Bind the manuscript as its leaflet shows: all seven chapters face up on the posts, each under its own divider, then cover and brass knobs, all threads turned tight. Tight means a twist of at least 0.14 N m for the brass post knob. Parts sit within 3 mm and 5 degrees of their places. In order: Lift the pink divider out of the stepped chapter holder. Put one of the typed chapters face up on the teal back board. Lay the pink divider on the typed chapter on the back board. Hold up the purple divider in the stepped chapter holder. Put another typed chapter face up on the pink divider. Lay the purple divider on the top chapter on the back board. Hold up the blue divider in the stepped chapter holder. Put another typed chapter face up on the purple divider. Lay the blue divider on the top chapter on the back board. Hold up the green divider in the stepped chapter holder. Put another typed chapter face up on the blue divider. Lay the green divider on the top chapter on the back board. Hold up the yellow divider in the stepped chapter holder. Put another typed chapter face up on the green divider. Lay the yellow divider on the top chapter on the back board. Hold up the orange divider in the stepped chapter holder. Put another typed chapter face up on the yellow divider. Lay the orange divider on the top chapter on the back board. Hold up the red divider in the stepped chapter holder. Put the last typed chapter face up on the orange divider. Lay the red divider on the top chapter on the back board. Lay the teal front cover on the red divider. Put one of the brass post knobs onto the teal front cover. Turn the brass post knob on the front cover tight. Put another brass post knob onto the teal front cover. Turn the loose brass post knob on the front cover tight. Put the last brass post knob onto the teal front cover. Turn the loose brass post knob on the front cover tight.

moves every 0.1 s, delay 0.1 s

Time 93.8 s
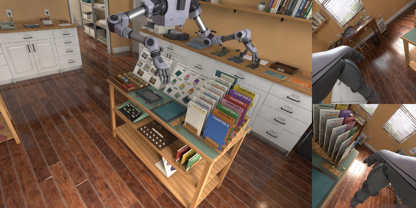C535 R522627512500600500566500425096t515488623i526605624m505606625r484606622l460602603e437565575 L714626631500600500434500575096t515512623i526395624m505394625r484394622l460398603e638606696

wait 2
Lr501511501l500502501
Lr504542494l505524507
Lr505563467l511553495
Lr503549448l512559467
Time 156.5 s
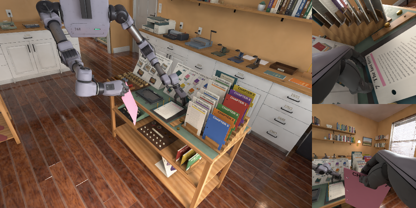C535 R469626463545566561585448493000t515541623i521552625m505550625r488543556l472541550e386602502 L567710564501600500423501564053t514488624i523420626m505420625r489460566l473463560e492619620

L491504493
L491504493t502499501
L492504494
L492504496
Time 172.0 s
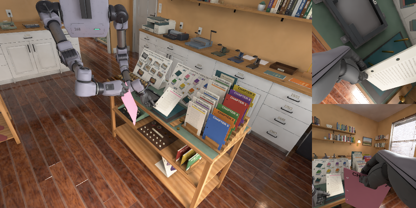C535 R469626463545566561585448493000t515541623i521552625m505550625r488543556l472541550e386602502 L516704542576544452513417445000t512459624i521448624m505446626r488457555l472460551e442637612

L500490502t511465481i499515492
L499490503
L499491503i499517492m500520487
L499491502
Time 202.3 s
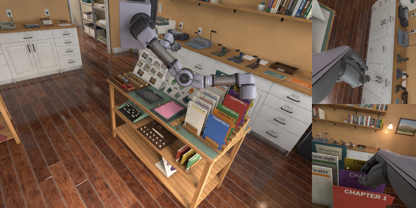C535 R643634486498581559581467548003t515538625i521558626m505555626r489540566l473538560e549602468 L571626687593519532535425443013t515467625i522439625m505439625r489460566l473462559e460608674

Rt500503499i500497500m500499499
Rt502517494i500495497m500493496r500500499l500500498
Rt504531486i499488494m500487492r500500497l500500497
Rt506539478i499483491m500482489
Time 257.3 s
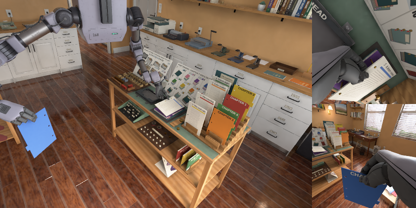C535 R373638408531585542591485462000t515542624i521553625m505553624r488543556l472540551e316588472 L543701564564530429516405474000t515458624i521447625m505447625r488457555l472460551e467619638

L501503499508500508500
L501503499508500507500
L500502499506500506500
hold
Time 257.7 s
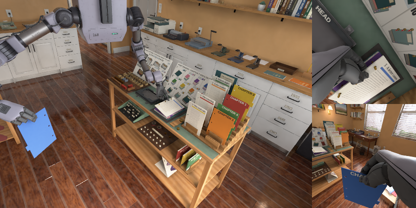C535 R373638408531585542591485462000t515542624i521553625m505553624r488543556l472540551e316588472 L543703564561543433524410464000t515458624i521446625m505447625r488457555l472460551e471620636

Lt506467482i498519491
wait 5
L499501500
hold
hold
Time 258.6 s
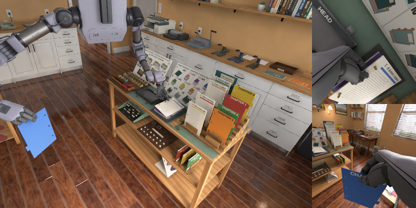C535 R373638408531585542591485462000t515542624i521553625m505553624r488543556l472540551e316588472 L543703564560545434526411463000t515458623i521446625m505447625r488457555l472460551e471620636

hold
Lt503483493i499510496m500510495
Lt500501500i500501500m500501500
Li500499500m500499500
hold
L501500500t500500499i500499499m500499499
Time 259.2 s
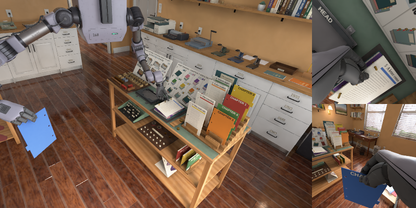C535 R373638408531585542591485462000t515542624i521553625m505553624r488543556l472540551e316588472 L543703564560545434526411463001t515460624i521444626m505445626r488457555l472460551e471620636

hold
Lt500504500i500497500m500497499
Li500496500m500496499
Li500497500m500497500
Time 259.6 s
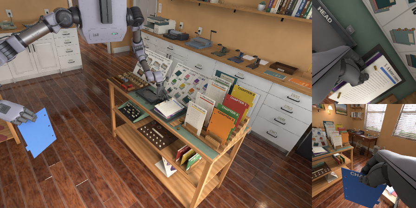C535 R373638408531585542591485462000t515542624i521553625m505553624r488543556l472540551e316588472 L543703564560545434526411463005t515462623i521442625m505443625r488457555l472460551e472620636

Lt500501500i500499500
Lt500499500i500501500m500501500
Rt503524489
R505499502 L500499500m500501500
R513499505500498499500 L500498500
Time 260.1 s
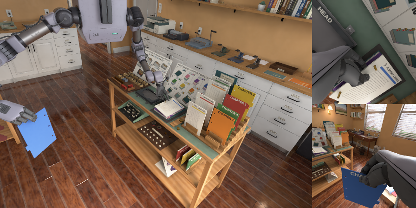C535 R373638408531585542591485462000t515542624i521553625m505553624r488543556l472540551e316588472 L543703564560545434526411463008t515463624i522440625m505441625r488457555l472460551e472620636

R524499509501497497500 L498497503
R534498512501496496500 L494497507
R542497516501495496500 L490497511
R551496519501494495500 L487496513
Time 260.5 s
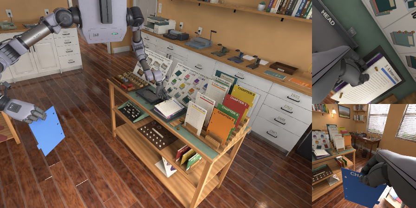C535 R385637412533584544592482466000t515542624i521553625m505553624r488543556l472540551e319592472 L542702566560545434526411463007t515463624i522440625m505441625r488457555l472460551e471619637

R557496521501493494500 L490487510500500499500
R557496521501493494500 L497472504501500498500t500501500m500499500r500501503l500501503
R558496521501493494500 L505461492503503491500t500505501i500497500m500496500r500501505l501502505
R557496521502493494500 L514457479506508478500t500508501i500495500m500494500r500500506l501502506
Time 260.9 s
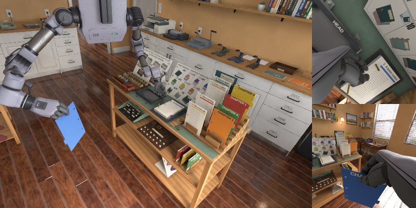C535 R408636420534580549594475475000t515542624i521553625m505553624r488543556l472540551e329605472 L539694569561544434524411462008t515463624i522440625m505441625r488458557l472461553e469613643

R556496520502493494500 L516457468509511468500r500501506l500501505
R556496520501494494500 L515458462511512464500r500501505
R557496521501494494500 L511465464510511467500i500499500r500501504l500500502
R558495521501493494500 L507473471508509473500r500501502
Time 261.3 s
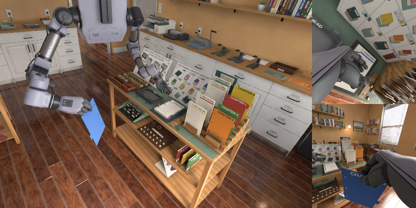C535 R429634428536577553593468482000t515542624i521553625m505553624r488543556l472540551e350619474 L544678558566528430484414451020t515471625i522436625m505435625r489459564l473462558e461618637

R559496521501493494500 L503475472508508476500
R557496521501493494500t504527487i499483492m500488494 L500473468510509475500
R556496521501493494500t504531484i498481491m500487492 L497473465510509474500
R557495521501493494500t505534481i498480489m500485491 L495475468509508476500
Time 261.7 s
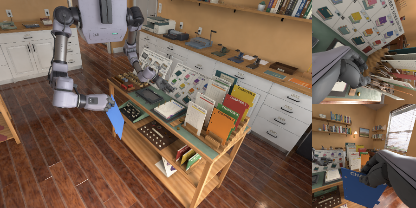C535 R454633436537572558591460491000t515542624i521553625m505553624r488543556l472540551e375626477 L546665545564513424448434445021t515471625i522435625m505435625r489460566l473462559e456624628

R558496521501493494500 L493477470509508478500
R557496521501494494500i498480490 L492479470510508479500
R556496521501494494500 L490479466510508478500
R558496521501494494500 L487478462512508476500
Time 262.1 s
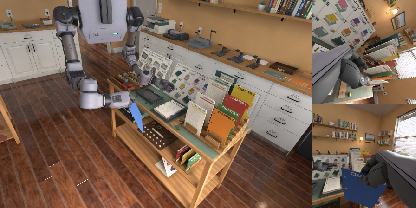C535 R481631446537567564588452500000t514542624i521553625m505553624r488543556l472540551e399625481 L542654530557503418423467445021t515471625i522435625m505435625r489460566l473462559e454628620

R558496521501493494500 L486479463512508476500
R557495520501493494500 L487484469510507480500
R553496519501494495500 L485485468510507480500
R547497517501495495500 L480483460513508476500
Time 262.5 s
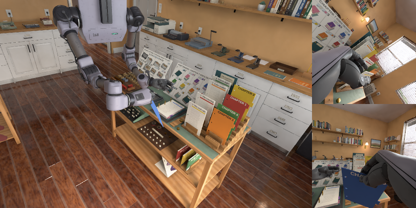C535 R506629455535563569582444509000t514542624i521553625m505553624r488543556l472540551e419616482 L536646515549499413413502451021t515471625i522435625m505435625r489460566l473462559e455632613

R537497513500497496500 L476483453515509473500
R529497510500498497500 L474485451516509473500
R519499506500498498500 L478488459514508477500
L485492472510506484500
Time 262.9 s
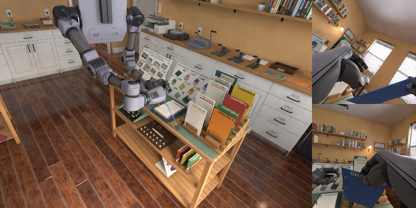C535 R521627461534560572579440513000t514542624i521553625m505553624r488543556l472540551e431604479 L525639496539501408417543465021t515471625i522435625m505435625r489460566l473462559e455635603

R501500499 L492496485506504491500
Rt505527487i499483492m500489494 L496499494
R500500500500501500500t505523489i499485493m500490495
hold
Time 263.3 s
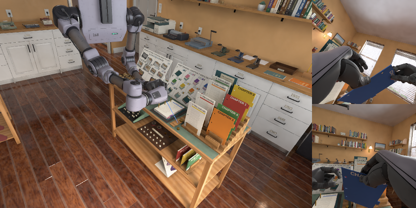C535 R521627461534560572579440513000t514542624i521553625m505553624r488543556l472540551e432601478 L521638490536503407421555472021t515471625i522435625m505435625r489460566l473462559e456636600

Rt504524489
hold
L501499497501500501500
L501499490502498504500
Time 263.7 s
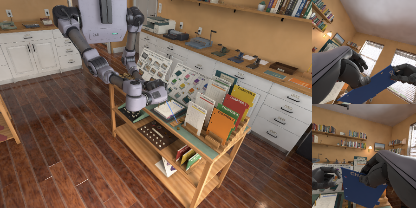C535 R522627461535560572579440513000t515541624i521553625m505553624r488543556l472540551e432602478 L521637490535503407421555472021t515471625i522435625m505435625r489460566l473462559e456636600

L502499484503497506500
L503500479503497505500
L505502480502498503500
L506502484
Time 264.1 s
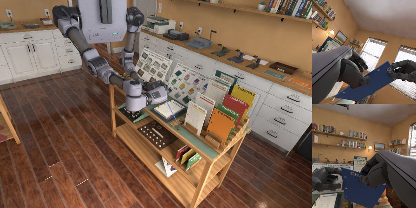C535 R521628461535560572579440513000t515541624i521553625m505553624r488543556l472540551e432602478 L522638484538509408419551472021t515471625i522435625m505435625r489460566l473462559e453636593

L504501490t500496500i500503500m500504500
L502500495t500494500i500504500m500505500
Li500505500m500505500
Lt500495500i500505500m500506500
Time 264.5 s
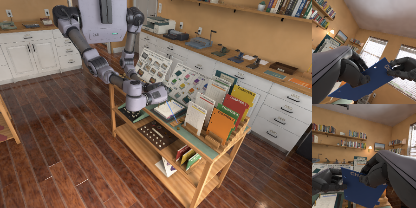C535 R521627461535560572579440513000t515541624i521553625m505553624r488543556l472540551e432602478 L524638479539510408419550471013t515467625i522438625m505439626r489460566l473462559e455637588

Lt500495500i500505500m500505500
Lt500495500i500505500m500506500
Lt500495500i500505500m500506500
Lt500495500i500505500
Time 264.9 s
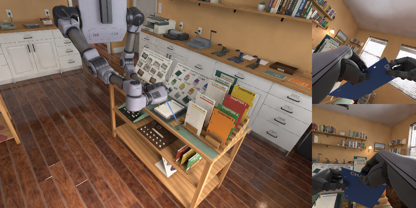C535 R522627461535560572579440513000t515542624i521553625m505553624r488543556l472540551e432602478 L524638479539510408418550471001t515461625i521444625m505446626r489460566l473462559e455637588

Lt501492497i500503499m500503498
Lt503478490i499509496m500509494r500500498l500500498
L500500500t505466482i499515492m500516490r500500497
Lt505465480i499517491m500517489r500500497l500500497
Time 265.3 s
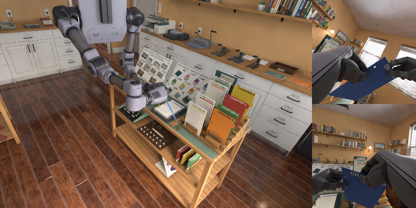C535 R522627461535560572579440513000t515541624i521553625m505552624r488543556l472540551e432602478 L524638479539510408419550471000t515458624i521447625m505447625r489460565l473462558e455637588

Li499517491m500518489r500500497
Lt506466481r500500497l500500498
Rt502513496i499492497m500495498 Lr500500497l500500498
Rt500501500i500499500m500500501 Lr500500497l500500498
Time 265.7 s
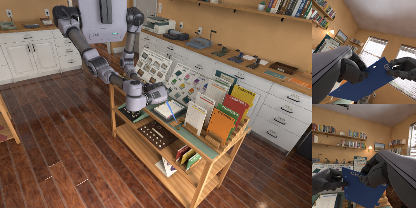C535 R522628461535560572579440513000t515541624i521553625m505552624r488543556l472540551e432602478 L524638479539510408419550471000t514457624i521447625m505447625r489460561l473462555e455637588

Rt500500499i500501500m500501500
Rt500500499 Lr500499498l500499498
Rt500500499i500501499m500501499
Rt500499500m500501500
Rt500495500i500505500m500505500 Lr500499499l500499498
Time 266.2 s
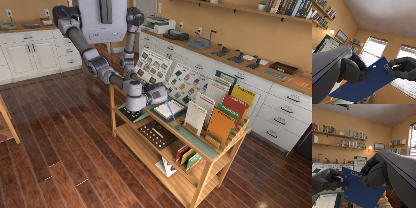C535 R522627461535560572579440513001t515539624i521555625m505554624r488543556l472540551e432602478 L524638479539510408418550471000t514457624i521447625m505447625r488459558l473461553e455637588

Rt500494500i501507500m500507500r500498504l500499504
Ri500505500m500505500r500499505l501497505
Rr500499505l501498506 Li499518491r500499499l500499500
Rr500499505l500499504
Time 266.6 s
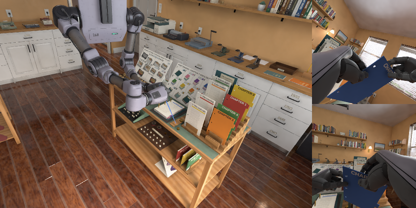C535 R521627461535560572579440513013t515533624i522562625m505560625r488542560l473538555e432602478 L524638479539510408418550471000t514457624i521447625m505448625r488458557l472460551e455637588

Rr500499505l500500503
R499498497m500501501r500499504 L500502504
R496493491r500499502l500500501 L501506510
R491489485 L504510519498499505500
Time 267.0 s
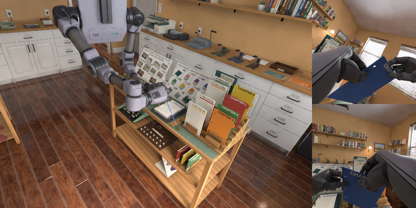C535 R521627460535560572579440513013t515533624i522562625m505561625r489541565l473538559e432602478 L524639481539510408418550471000t514457624i521447625m505448625r488457556l472460551e455637589

R484487480500501501500 L509512529494499512500
R472490478500502503500 L514515539489498521500
R457497479499505504500 L520517549485496529500
R446504481499506505500 L521519552483495532500
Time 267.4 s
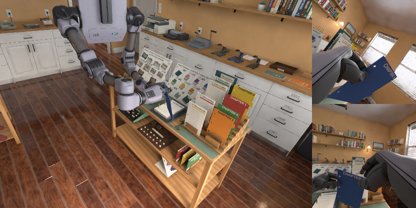C535 R512622451535562571581442511014t515533624i522562625m505561626r489540566l473538559e428603475 L529644494538509408410528466000t514457624i521447625m505448625r488457556l472460551e455636598

R440508482499507506500 L519520552483494532500
R440507481499507506500 L516519544485494529500
R439507481499507507500 L512516534488494523500
R439507481500507507500 L509516530489494521500
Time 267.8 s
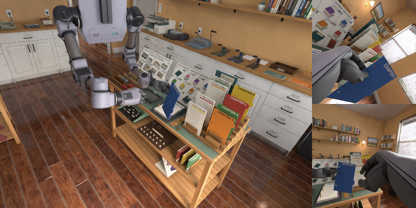C535 R490625444537566566585448504014t515533624i522562625m505561626r489540566l473538559e410618477 L536651512540506409410484459000t514457624i521447625m505448625r488457556l472460551e455632612

R439507480500507506500 L509518534488493523500t507467482m500518489
R439507480499507506500 L509522538487492525500
R440507481499507506500 L508523539486492526500
R438507480499507506500 L507523536486492525500
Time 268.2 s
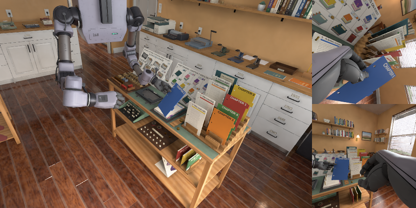C535 R462628436537571560590457494014t515533624i522562625m505561626r489540566l473538559e387624475 L541660528547505412428444458000t515457624i521447625m505448625r488457556l472460551e456628621

R440507480499507506500 L505520530489492521500
R440507480499507507500 L503520529489491521500
R439507480499507507500 L502525534487489525500
R440507481499507506500 L500530540485488529500
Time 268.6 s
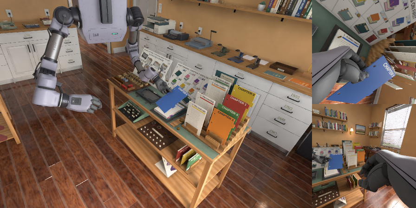C535 R435631427537575554593466485014t515533624i522562625m505561626r489540566l473538559e360621472 L544669542555507417456418464000t515457624i521447625m505448625r488457556l472460551e459623631

R441507481499507506500 L499533542485486531500
R440507480499507506500 L498533540486486529500
R438507480499507506500 L498532534488488525500
R439507480499507507500 L498529523492491518500
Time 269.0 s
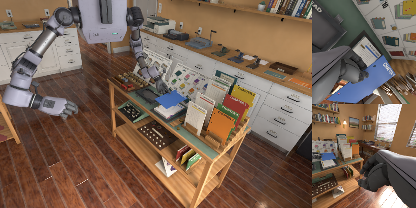C535 R410634419535579550593474476014t515533624i522562625m505561626r489540566l473538559e336609471 L544683559565516425500402479000t515457624i521447625m505448625r488457556l472460551e467614642

R439507480498507507500 L499526511496495510500
R441506480498507506500 L499521503
R448506483499507505500 L500513500
R458505486499506505500 L501506500
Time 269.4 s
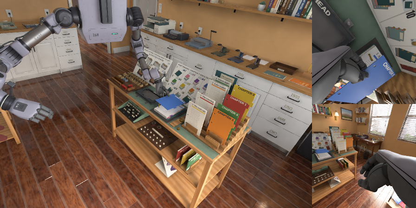C535 R388636412533583545593480468014t515533624i522562625m505561626r489540566l473538559e321595472 L543692564567520428514402485000t515457624i521447625m505448625r488457556l472460551e469614642

R468504490499504504500
R480502494
R492501498500501501500
hold
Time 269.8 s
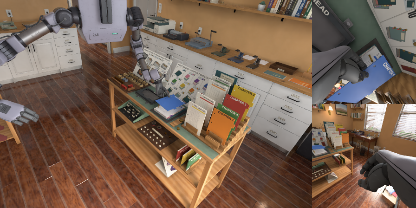C535 R373638408532585542591485462014t515533624i522562625m505561626r489540566l473538559e316588472 L543694564567521428514402485000t515457624i521447625m505448625r488457556l472460551e468615641

hold
R500500500
L500501500501500500500
L500502500502500499500
L500503500502501498500
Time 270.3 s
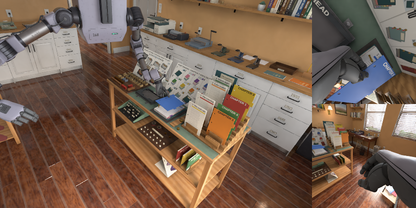C535 R373638408532585542591485462014t515533624i522562625m505561626r489540566l473538559e316588472 L543694564567521429514402484000t515457624i521447625m505448625r488457556l472460551e468615641

L500505500503501498500
L500505500504501498500
L500505500504500498500
L500505500504500499500
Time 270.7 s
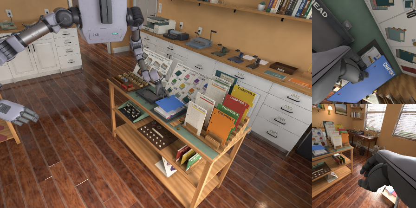C535 R373638408532585542591485462014t515533624i522562625m505561626r489540566l473538559e316588472 L543696564567522429512403481000t515457624i521447625m505448625r488457556l472460551e467617640

L500505500503500500500
L500505500502500501500
L500506500502500502500
L501505500503500502500
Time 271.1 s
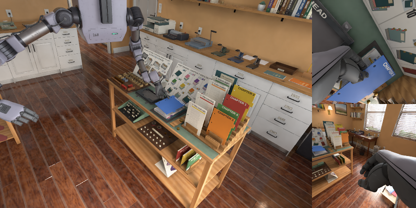C535 R373638408532585542591485462014t515533624i522562625m505561626r489540566l473538559e316588472 L543698564567525430511404475000t515457624i521447625m505448625r488457556l472460551e466618638

L501504499504500504500
L501504499506500506500
L501504499507500507500
L500503499507500507500
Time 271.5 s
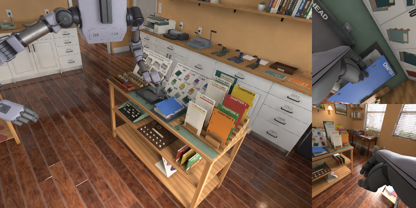C535 R373638408532585542591485462014t515533624i522562625m505561626r489540566l473538559e316588472 L544701564565533432516406469000t515457624i521447625m505448625r488457556l472460551e467620636

L500503499507500507500
L500502500505500505500
L500501500
hold
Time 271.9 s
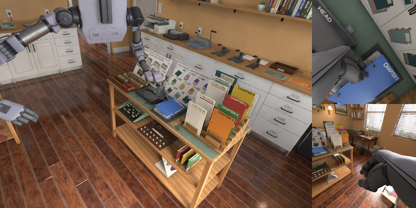C535 R373638408532585542591485462014t515533624i522562625m505561626r489540566l473538559e316588472 L544702564561545435524411461000t515457624i521446625m505448625r488457556l472460551e470621635

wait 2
Lt502483493i499510496m500509495
Lt500501500i500501500m500501500
Li500499500m500499500
hold
Lt500500499i500499499m500499499
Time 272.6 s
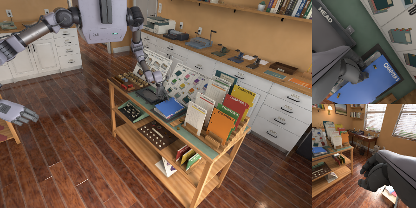C535 R373638408532585542591485462014t515533624i522562625m505561626r489540566l473538559e316588472 L543702564561545435524411461000t515459624i521444625m505446626r488457556l472460551e470621635

hold
Lt500505500i500496500m500496500
Lt500508500i501494500m500494499r500502505l500502504
Lt500507501m500496500r500501505l501503505
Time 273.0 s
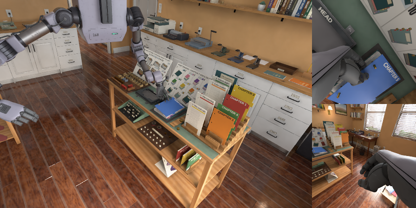C535 R373638408532585542591485462014t515533624i522562625m505561626r489540566l473538559e316588472 L543702564561545435524411461004t515462623i521442625m505443625r488458556l472460551e470621635

Lt500503500i500498500m500497500r500501505l501502506
Lt500500501i500501501m500498501r500501505l500501504
Li500502501m500498501r500501505l500500503
Li500502500
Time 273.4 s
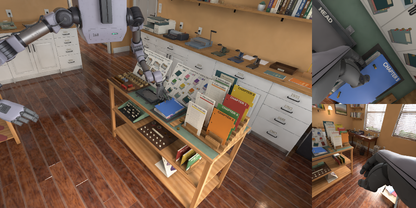C535 R373638408532585542591485462014t515533624i522562625m505561626r489540566l473538559e316588472 L543702564561545435524411461012t515466624i522439626m505440625r489460564l473463558e470621635

L501498500
L498497502
L494497506
L489498511m500501500
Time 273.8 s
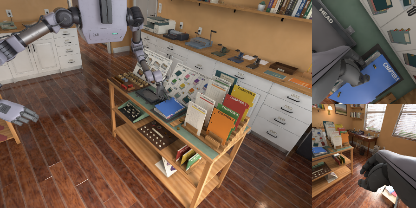C535 R373638408532585542591485462014t515533624i522562625m505561626r489540566l473538559e316588472 L543702564561545435524411461011t515466625i522440625m505439626r489460566l473462559e470620635

L488497513
L491488510
L496475505
L506462498501500497500t500501500i500499500m500499500
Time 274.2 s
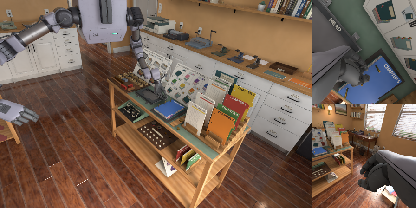C535 R373638408532585542591485462014t515533624i522562625m505561626r489540566l473538559e316588472 L539698569561545435524411461011t515466625i522440625m505440626r489460566l473462559e468616640

L517453491503501493500
L526449484504502490500
L532448481505502487500t500501500
L534450480506502486500
